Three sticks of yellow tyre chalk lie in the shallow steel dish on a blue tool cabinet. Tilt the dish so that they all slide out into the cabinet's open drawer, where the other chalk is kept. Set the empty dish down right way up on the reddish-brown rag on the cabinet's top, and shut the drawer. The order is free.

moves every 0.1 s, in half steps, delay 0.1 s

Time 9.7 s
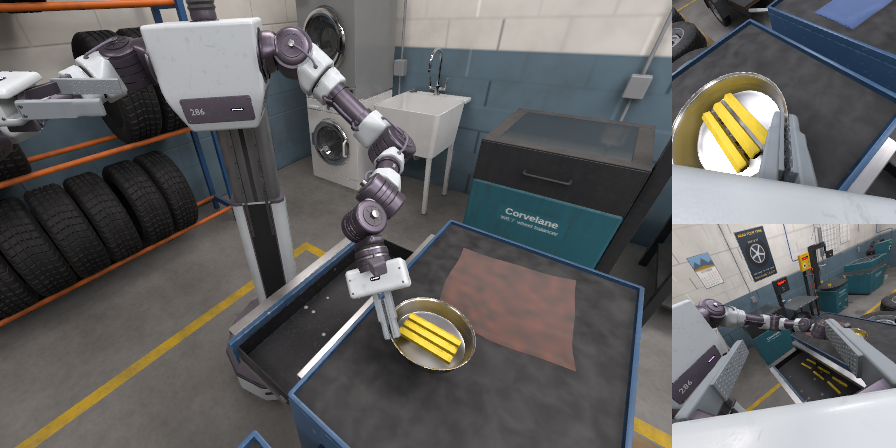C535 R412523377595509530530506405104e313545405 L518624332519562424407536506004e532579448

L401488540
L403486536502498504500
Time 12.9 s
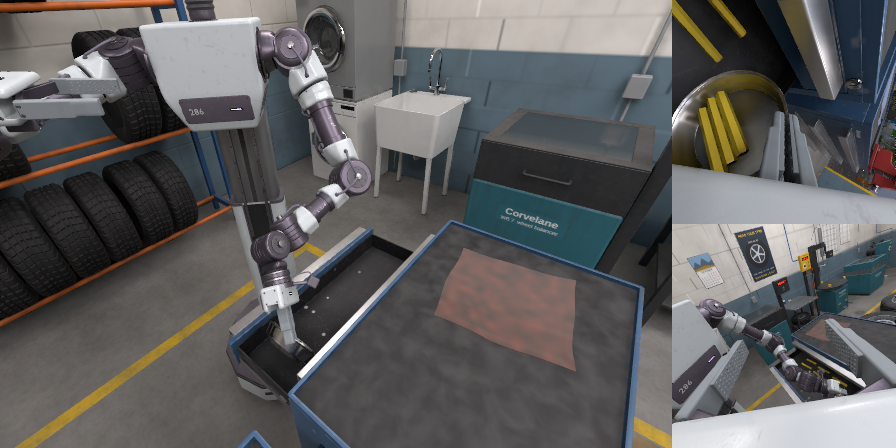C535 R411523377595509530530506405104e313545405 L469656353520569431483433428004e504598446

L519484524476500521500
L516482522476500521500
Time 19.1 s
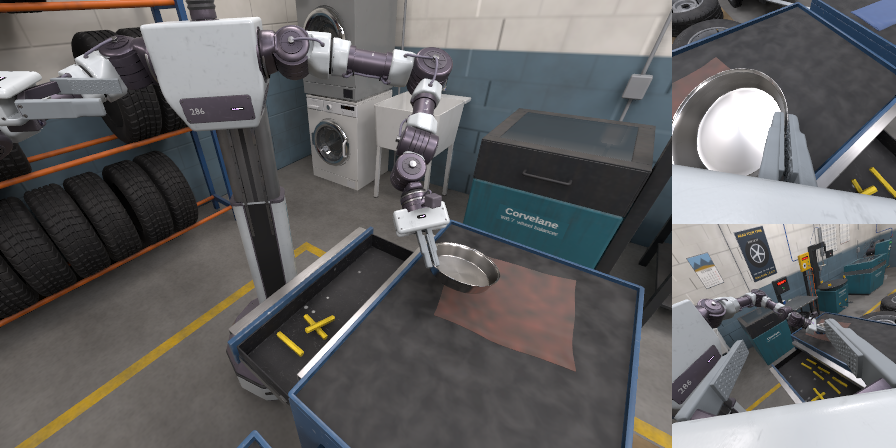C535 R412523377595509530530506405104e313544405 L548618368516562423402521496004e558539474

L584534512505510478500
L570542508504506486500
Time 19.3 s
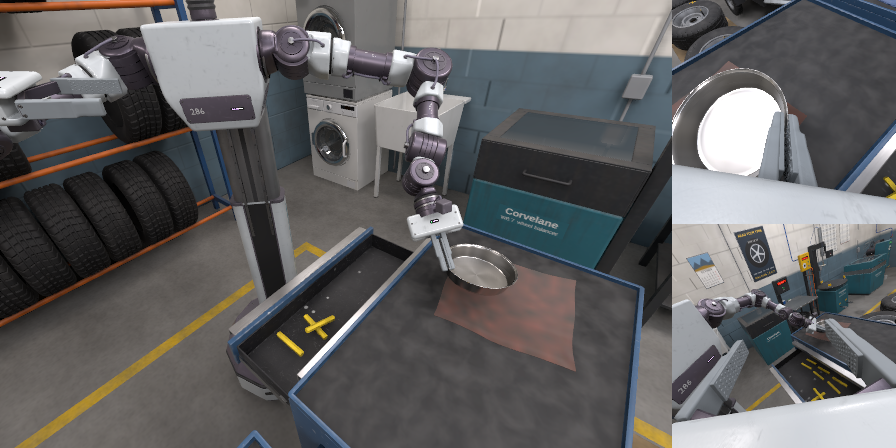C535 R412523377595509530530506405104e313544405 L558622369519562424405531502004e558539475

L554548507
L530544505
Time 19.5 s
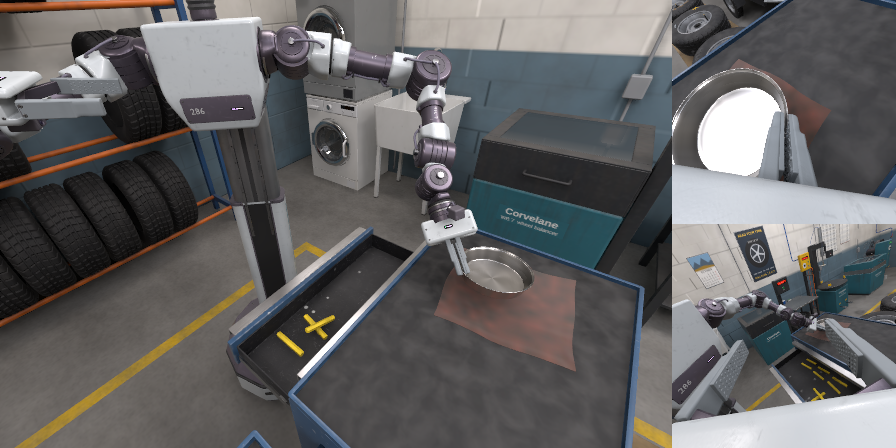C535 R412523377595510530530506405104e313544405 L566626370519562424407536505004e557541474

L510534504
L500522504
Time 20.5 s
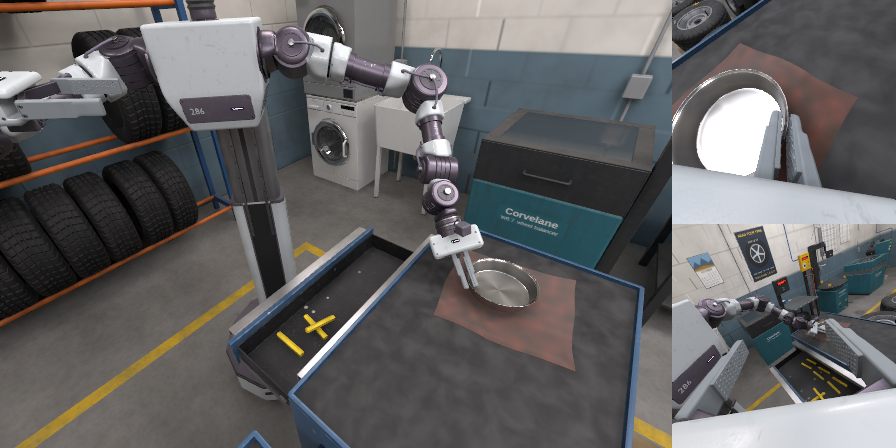C535 R412523377595509530530506405104e313544405 L570636370520562424407537505012e555547472

hold
hold
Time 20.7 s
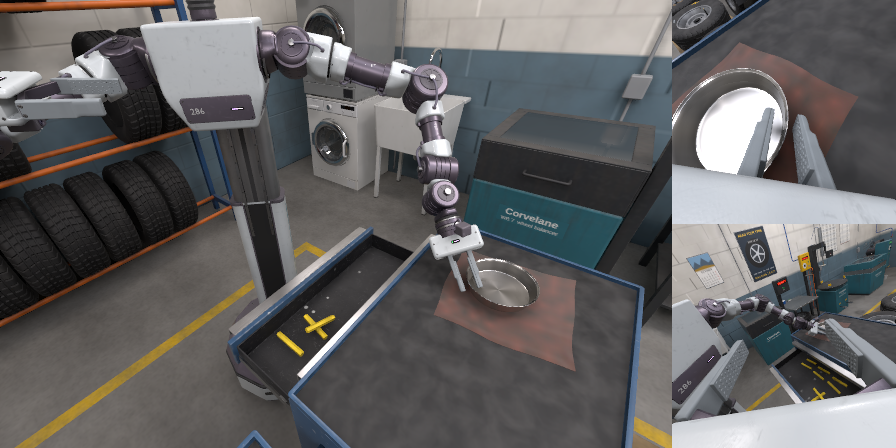C535 R412523377595509530530506405104e313544405 L571636370520562424407536505030e555548471

L496496502
L492488504
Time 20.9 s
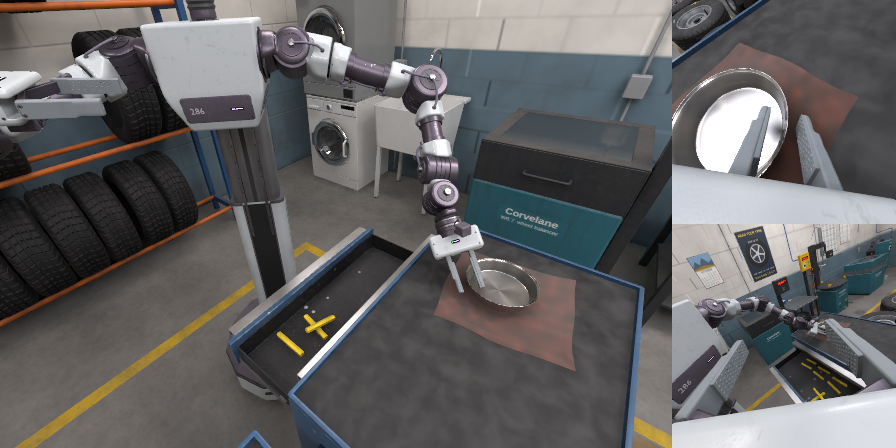C535 R412523377595509530530506405104e313544405 L571636370520562424407536505034e555548471

L490476506
L486460508
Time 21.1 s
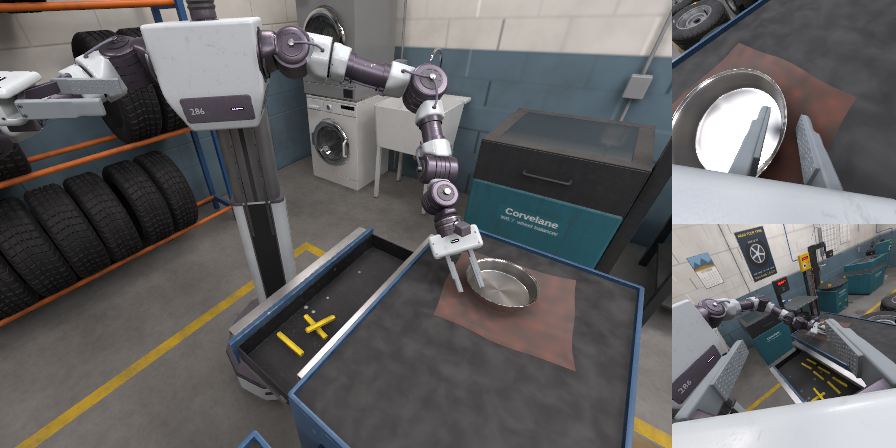C535 R412523377595509530530506405104e313544405 L570635370520562424407536505034e556547472

L478448513
L468442521
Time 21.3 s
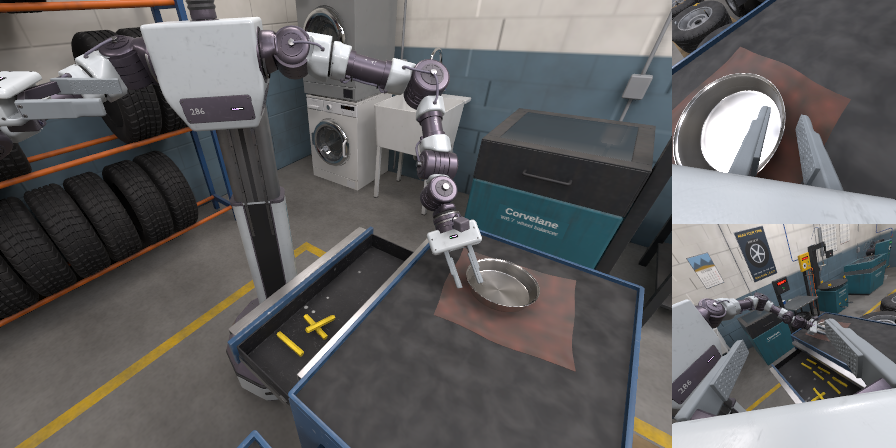C535 R412523377595509530530506405104e313544405 L569631371520562424407536505034e556544473

L459446529498500502500
L447458543498498506500
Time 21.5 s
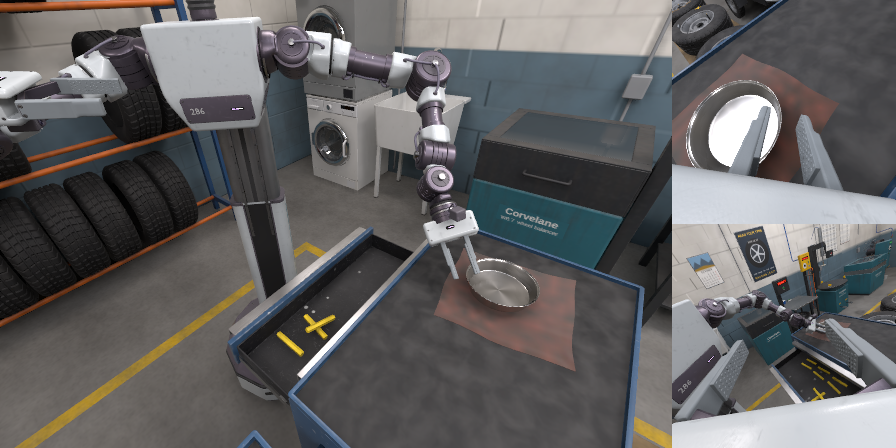C535 R412523377595509530530506405104e313544405 L566625373521562424407537505034e558539476

L435472559496498510500
L428486568496498510500
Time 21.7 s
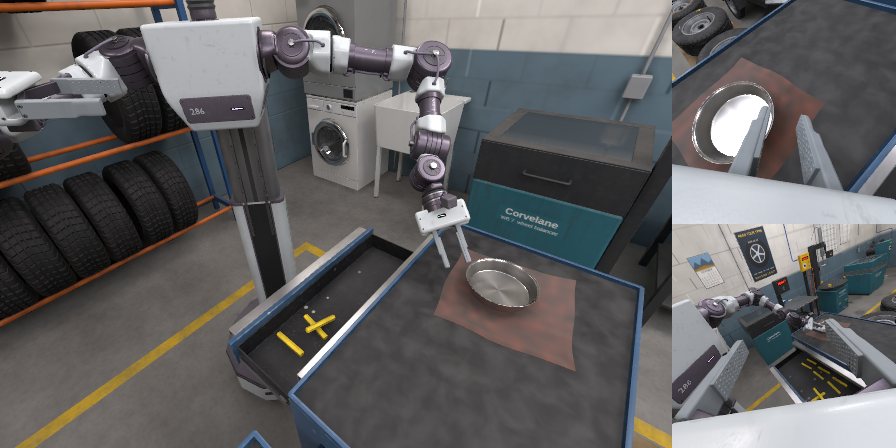C535 R412523377595509530530506405104e313544405 L560621377520562424406535504034e558534479

L424496574496498510497
L422504576496498512497
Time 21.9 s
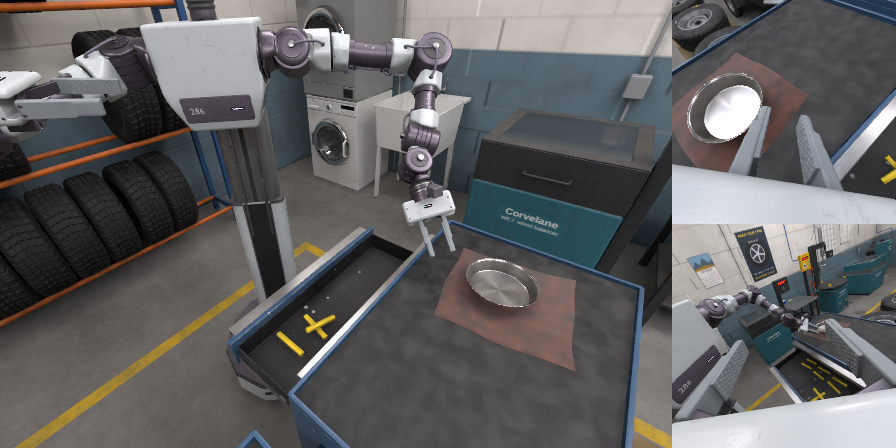C535 R412523377595509530530506405104e313544405 L553619384518562423405531503034e559530482

L422508576494498512500
L420512578494498512500
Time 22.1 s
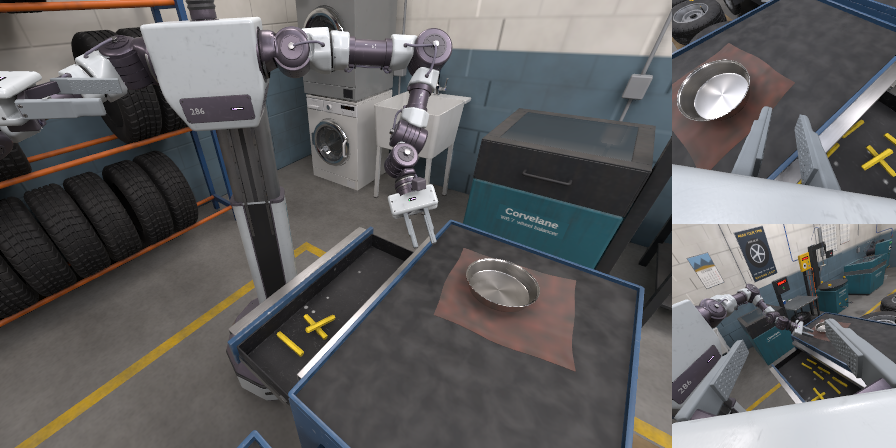C535 R412523377595509530530506405104e313544405 L545619392516562423404527501031e559529484

L422516576494496510497
L424520576496496510500
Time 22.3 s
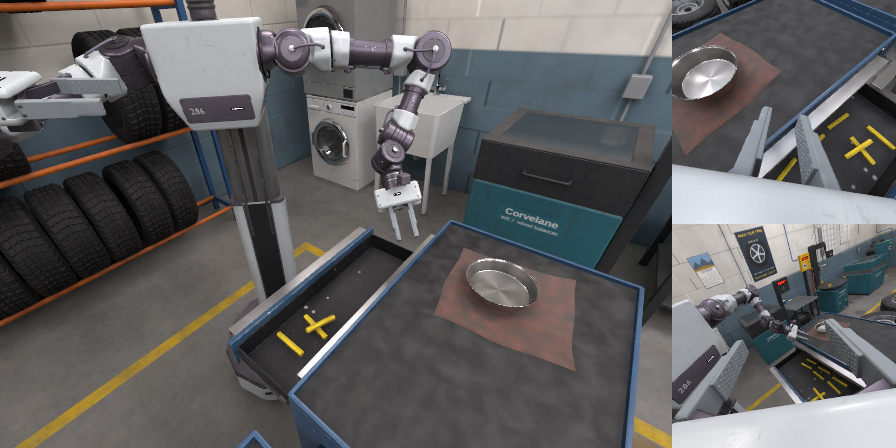C535 R412523377595509530530506405104e313544405 L537620401514561422403522500031e559530485

L426522574496498512500
L426524574494498510500e484582498
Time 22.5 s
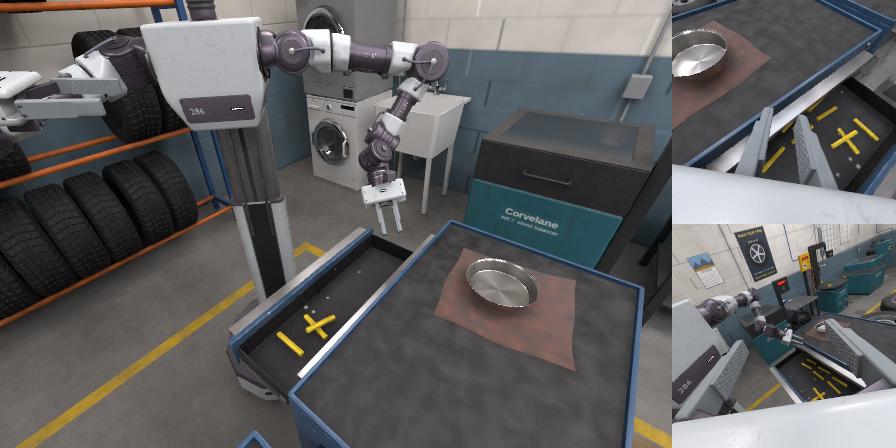C535 R412523377595509530530506405104e313544405 L528623409513561422402519498028e558536485

L426528574494496510496e478592509
L426530572494498510500e469594527
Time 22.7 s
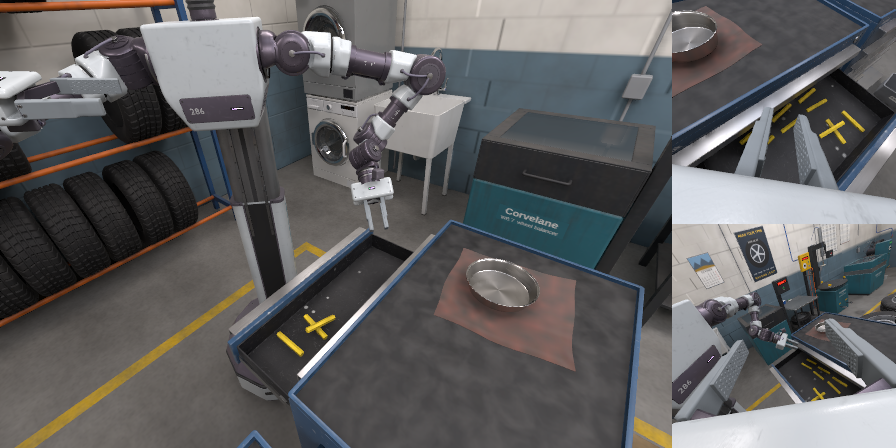C535 R412523377595509530530506405104e313544404 L521625417511560421401514497028e557543486

L426536574494498510500e461590549
L428536572494496510500e455584563
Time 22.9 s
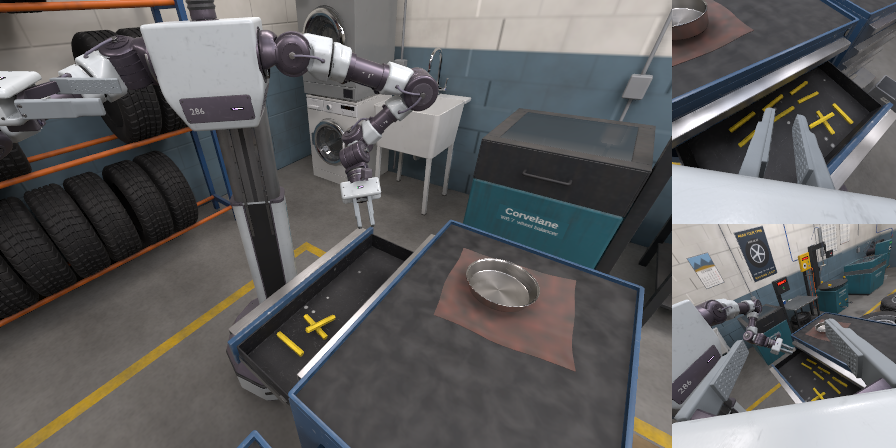C535 R412523377595509530530506405104e313544404 L513628425509559420401510496024e554553489

L428540574496496510496e450572575
L430544570496498508500e446562581
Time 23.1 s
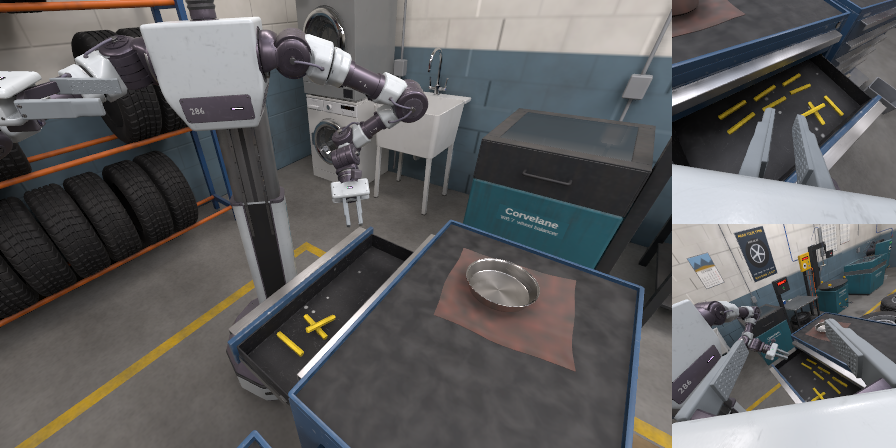C535 R412523377595509530530506405104e313544405 L505632432508558419400506494024e549562495

L434546568496498508500e440550583
L435552565e434542586
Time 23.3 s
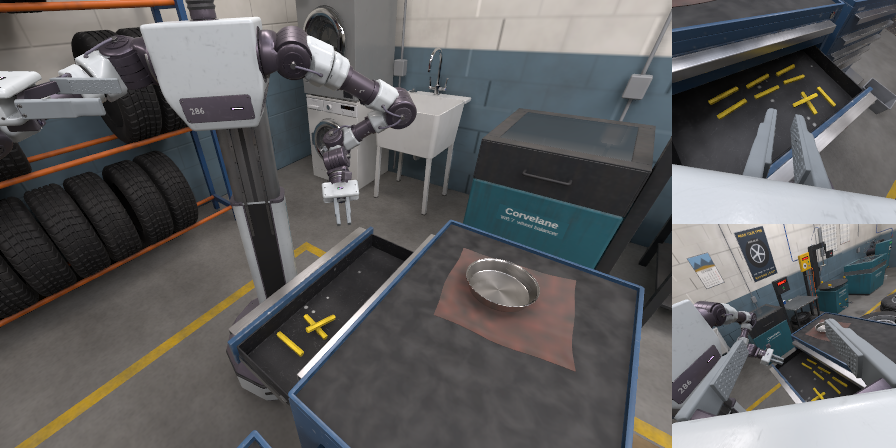C535 R412523377595509530530506405104e313544404 L498637440507557418400502493020e543569504

L437558563500500502497e430536584
L441566561e424532578
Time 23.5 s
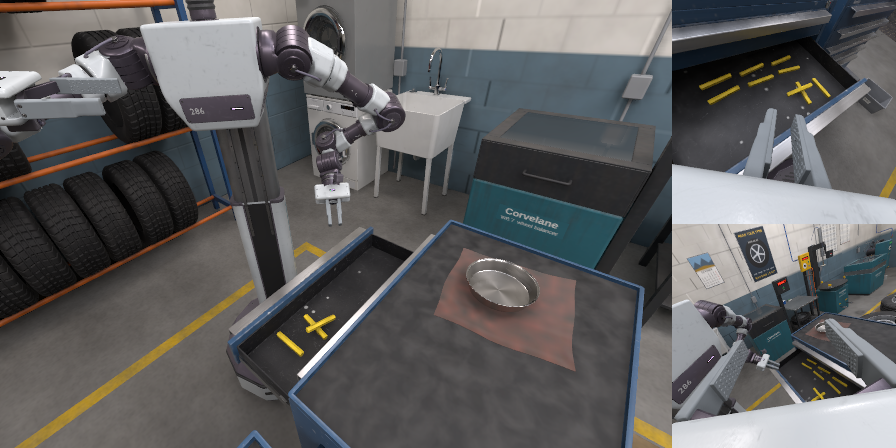C535 R412523377595509530530506405104e313544404 L491643447506557418400500493020e536573514

L447570557e427532558
L453578553e431540534
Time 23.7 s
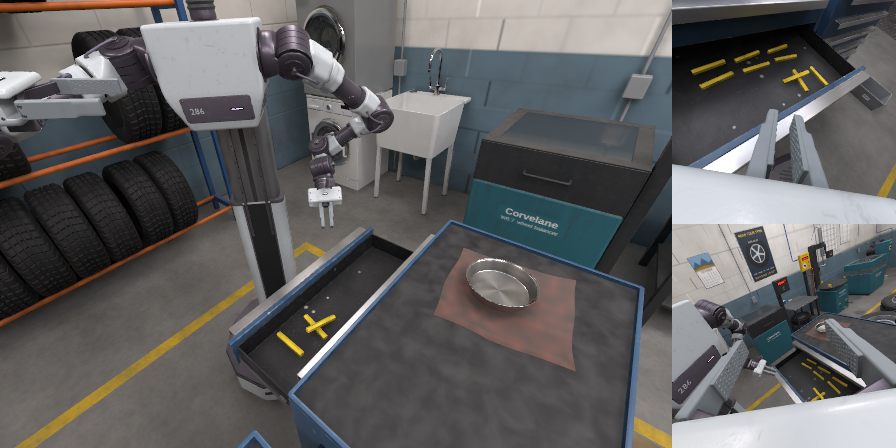C535 R412523377595509530530506405104e313544404 L485650453506557418400500493017e528577523

L461584543
L477584527
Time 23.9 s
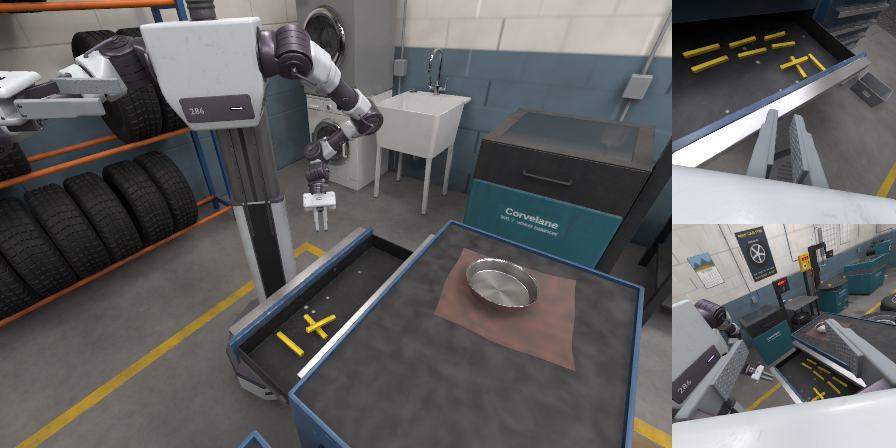C535 R411523377595509530530506405104e313544404 L480658459506557418400500493017e520581527

L492578512
L512562496
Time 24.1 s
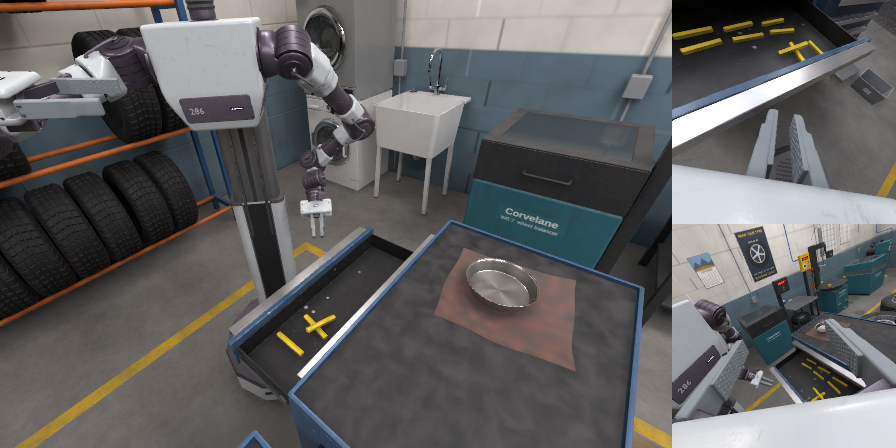C535 R411523377595509530530506405104e313544404 L477668462506556418400500493017e514586528

L526546483
L535526473
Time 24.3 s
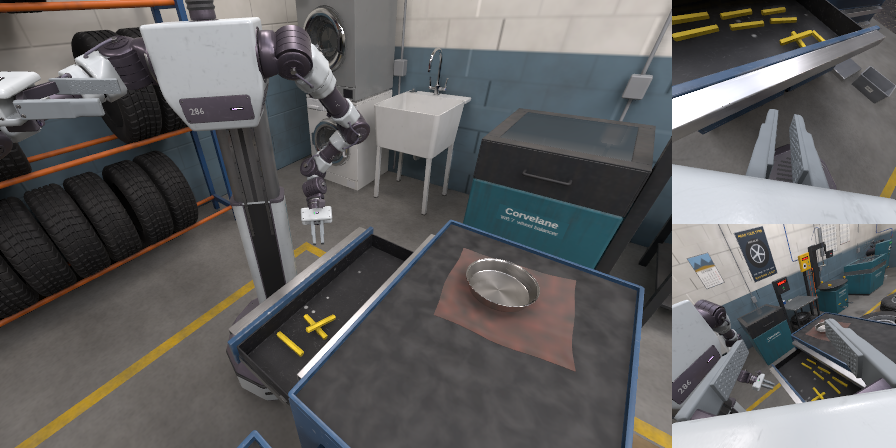C535 R411523377595509530530506405104e313544404 L477675462506556418400500493017e511589526

L541512469
L547504463
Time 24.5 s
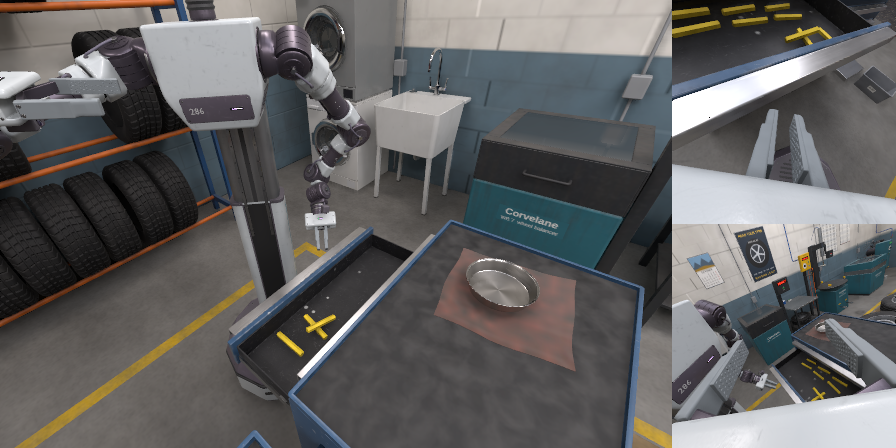C535 R411523377595509530530506405104e313544404 L481678459506556418400500493017e512590524

L557500453
L573498440
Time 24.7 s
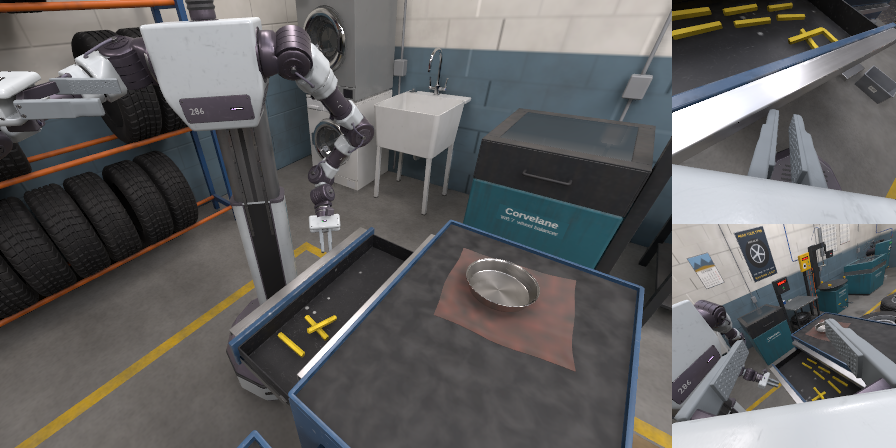C535 R411523377595509530530506405104e313544404 L485679456505557418400500493016e515589522

L579498434
L584498430
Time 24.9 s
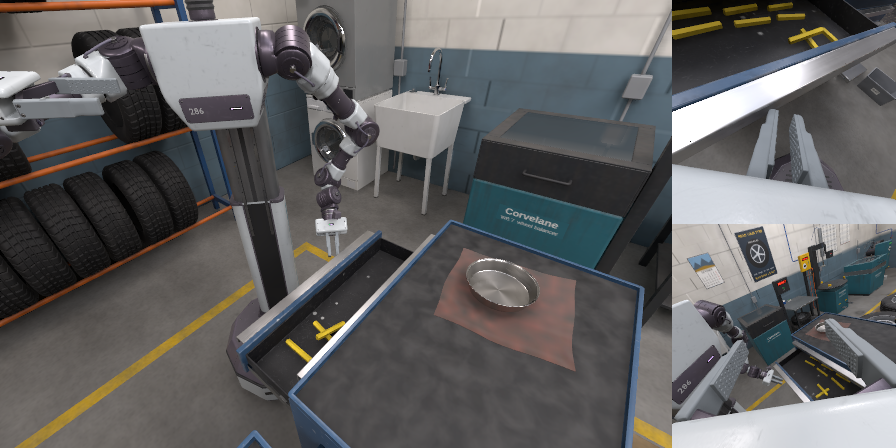C535 R411523377595509530530506405104e313544404 L492679450505557418400500493016e520588518

L586496428
L582496432
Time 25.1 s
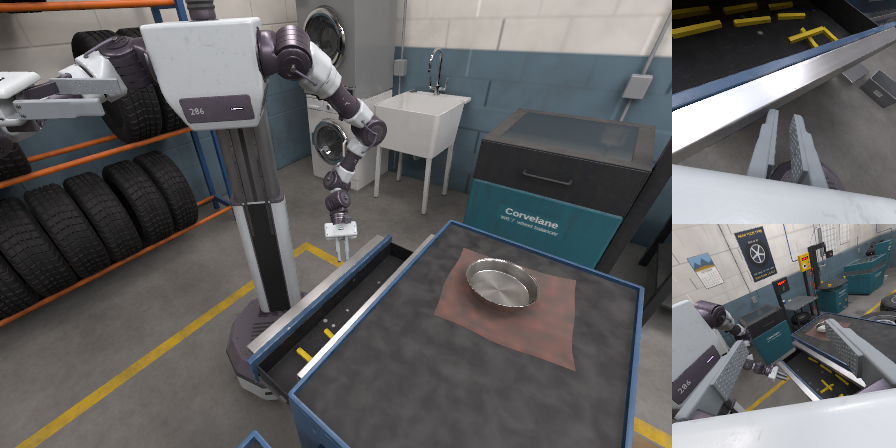C535 R412523377595509530530506405104e313544404 L500679442506557418400500493016e525586513

L584496430
L582496432
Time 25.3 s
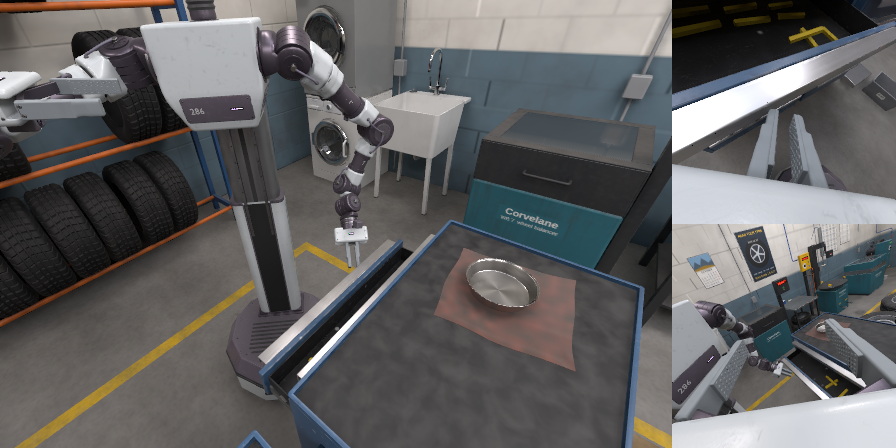C535 R412523377595509530530506405104e313544404 L509679435505557418400499493016e529584509

L581494434
L573494440
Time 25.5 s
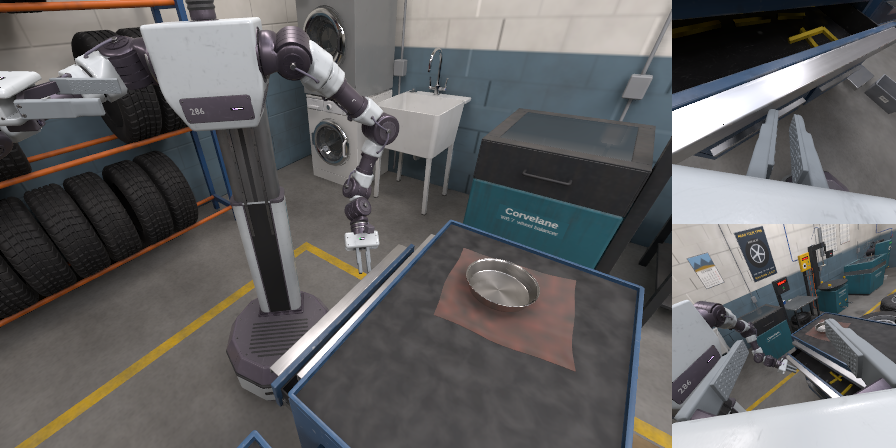C535 R412523377595509530530506405104e313544404 L517679428505557418400499493016e533583504

L565496447
L551496457
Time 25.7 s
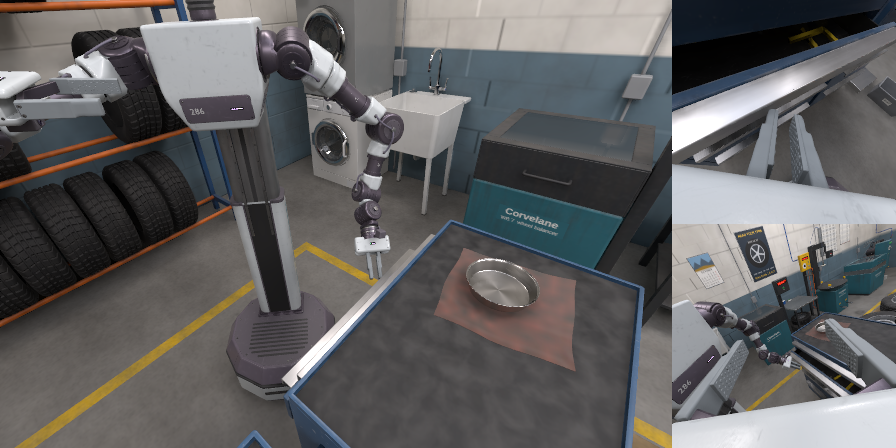C535 R412523377595509530530506405104e313544404 L525679421506557418400500493017e535581501

L539496467
L527496477
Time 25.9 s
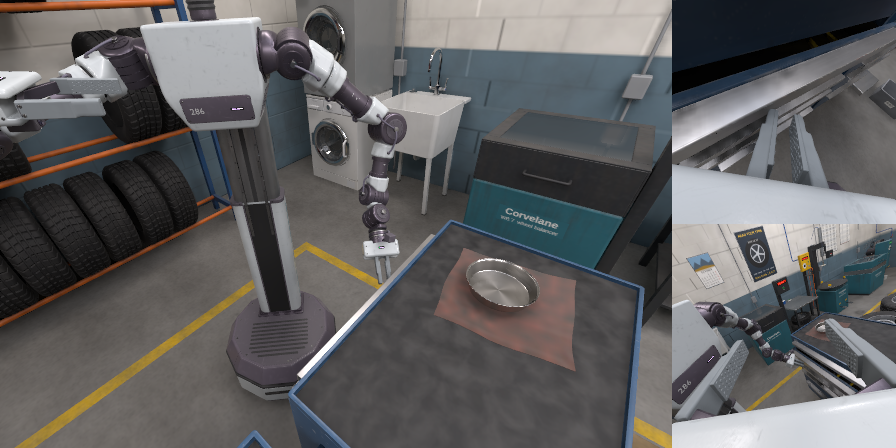C535 R412523377595509530530506405104e313544404 L531679416506557418400500493017e536581498

L520496484
L510500494
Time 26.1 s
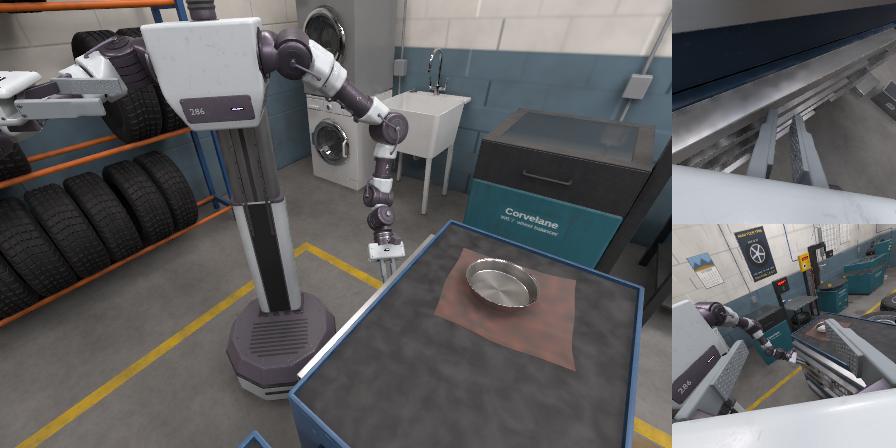C535 R412523377595509530530506405104e313544404 L534678413506557418400500493017e537581496

L504500498
L494498506
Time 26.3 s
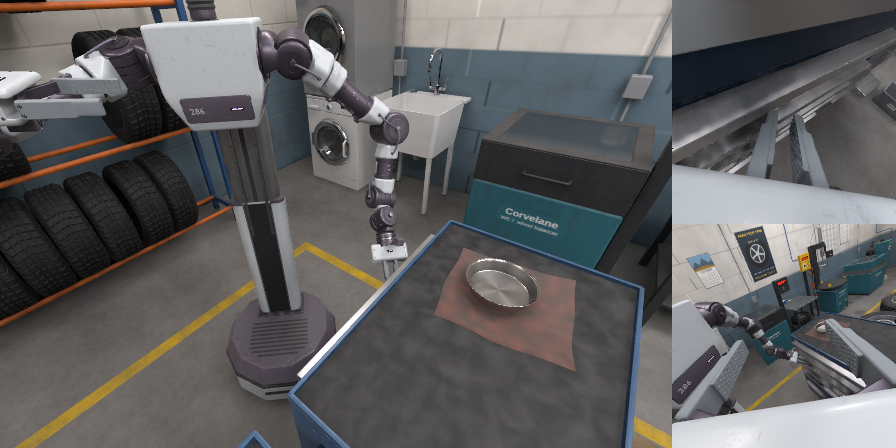C535 R412523377595509530530506405104e313544404 L536678412506557418400500493017e537580495

L482496514500500500510
L469492527
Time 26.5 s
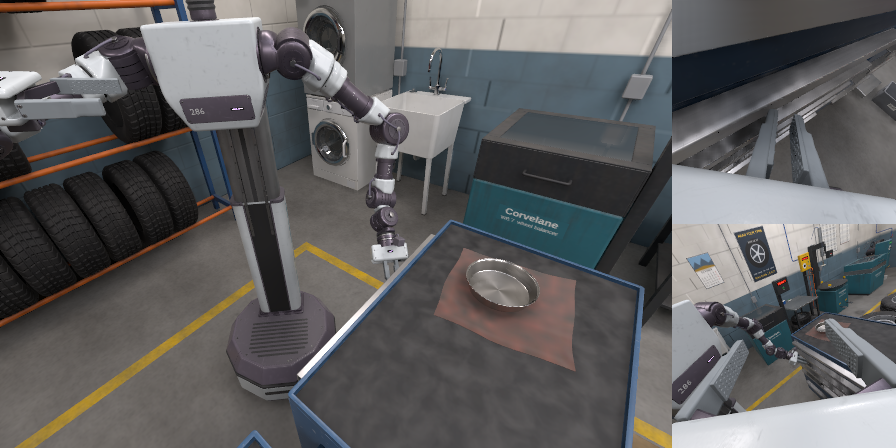C535 R412523377595509530530506405104e313544404 L535678412506557418400500493017e537581495

L459484537500500500537
L453474543
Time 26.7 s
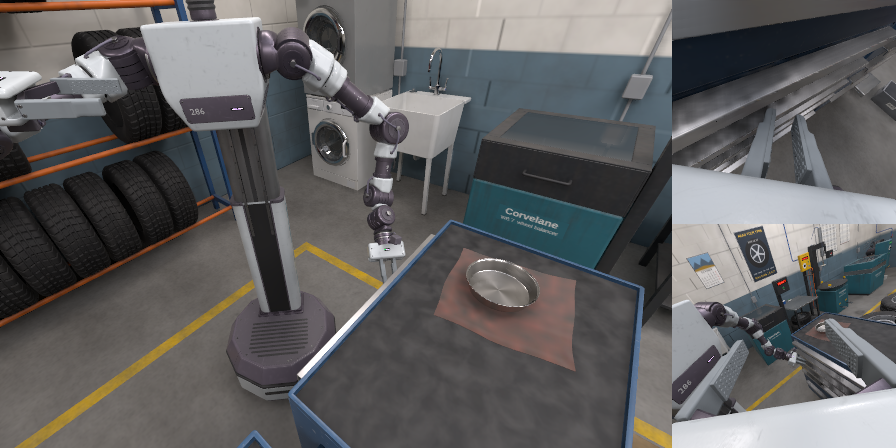C535 R412523377595509530530506405104e313544404 L532678415506557418400500493025e537580497

L453466541498500500536
L463466533
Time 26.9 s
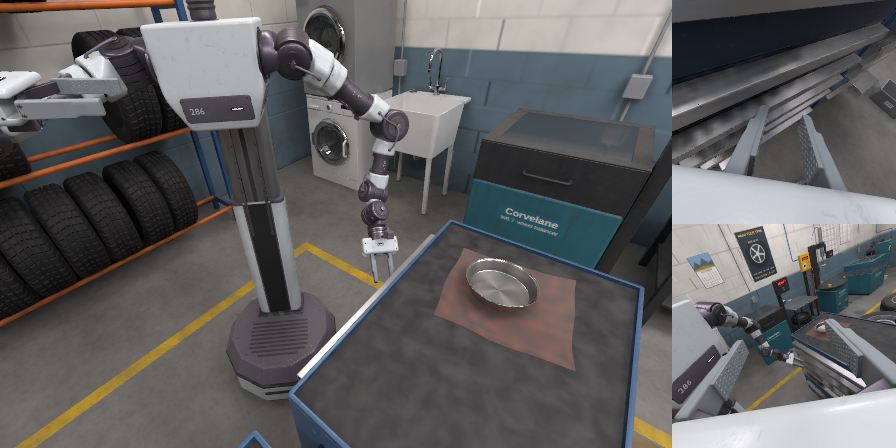C535 R412523377595509530530506405104e313544404 L527675419506557418400500493043e538578500

L475472523
L486484510500500500500
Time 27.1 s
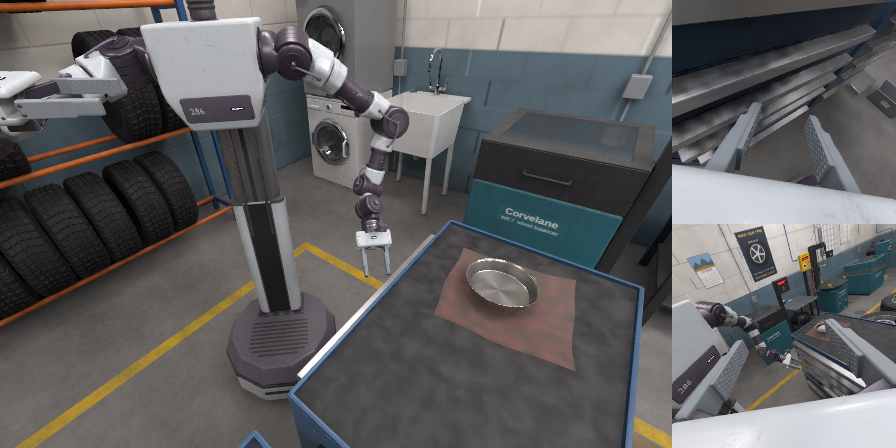C535 R412523377595509530530506405104e313544404 L523671423506557418400500493061e539576502

hold
hold
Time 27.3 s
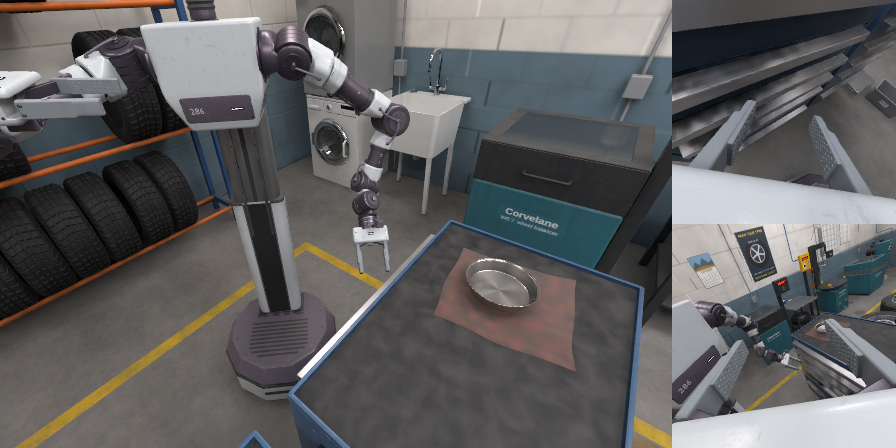C535 R412523377595509530530506405104e313544404 L522670424506557418400500493070e539575503

hold
L498498502
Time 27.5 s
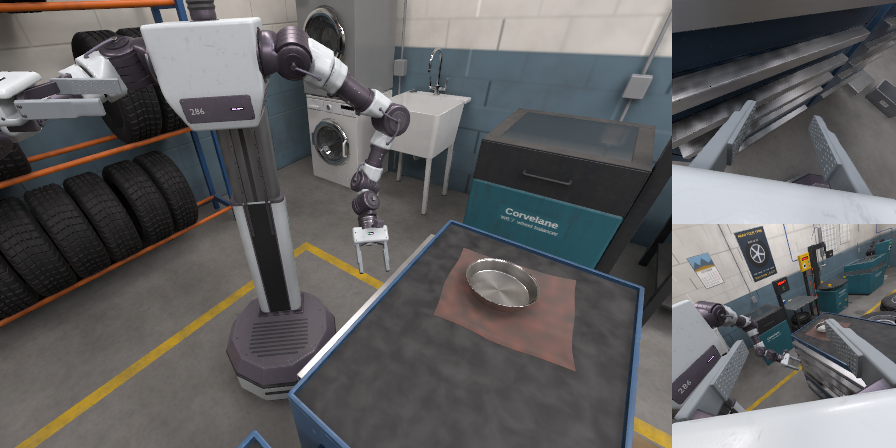C535 R412523377595509530530506405104e313544404 L522670424506557418400500493070e539575503

hold
hold
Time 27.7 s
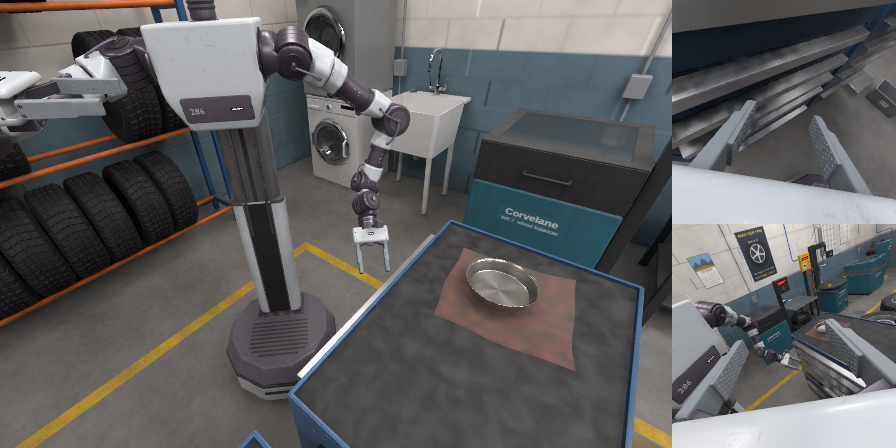C535 R412523377595509530530506405104e313544404 L522670424506557418400500493070e539575503

hold
hold
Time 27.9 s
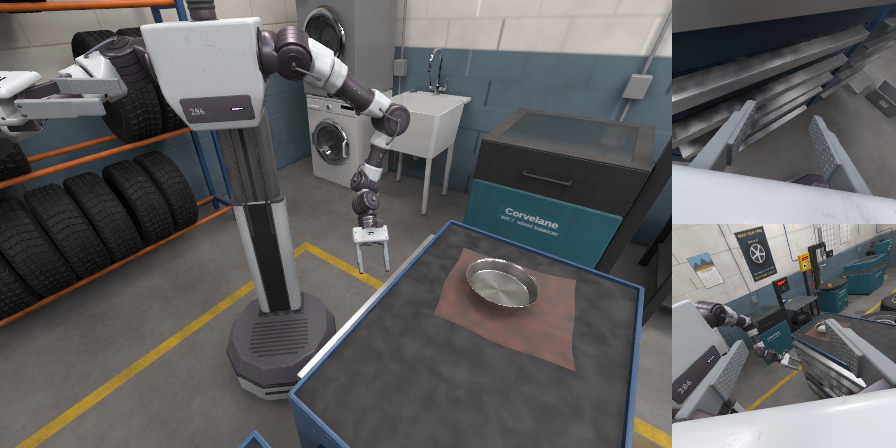C535 R412523377595509530530506405104e313544404 L522670424506557418400500493070e539575503

hold
hold
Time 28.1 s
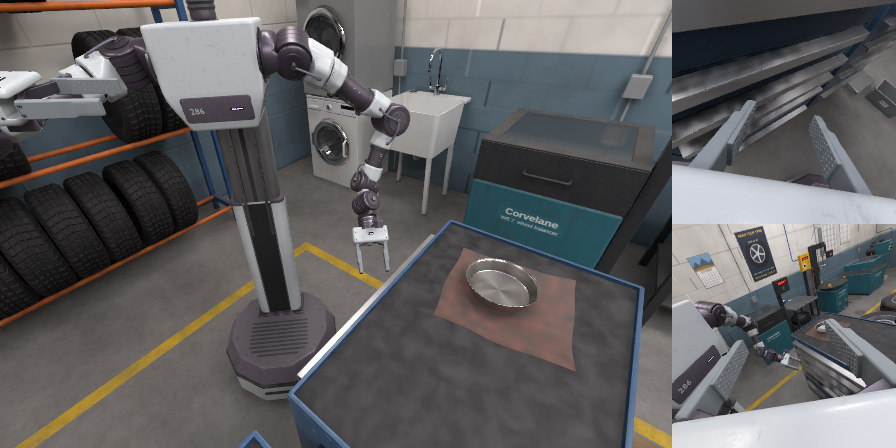C535 R412523377595509530530506405104e313544404 L522670424506557418400500493070e539575503

done
